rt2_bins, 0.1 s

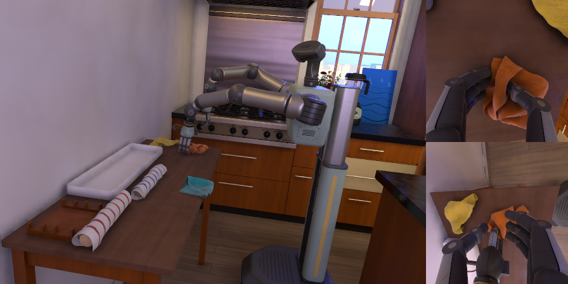R 630 -221 152, 23 1 -97, -97 -1 -23, 31, tips 0 -25 145, 23 23 146, 0 23 147, -23 23 146. L 674 -100 21, 8 -13 -99, -11 -99 12, 27, tips 0 24 145, 23 -20 147, 0 -20 147, -23 -26 145. Base. Camera 324 1575 545, 11 -96 -27, -99 -14 8

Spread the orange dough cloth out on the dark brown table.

0 128 128 128 128 128 128 193 128 128 128 128 128 128 128 128 128 128 128 128 128 128 128 128 128 128 217 128 126 128 128 129 128 128 129 128 128 128 128 128 128 128
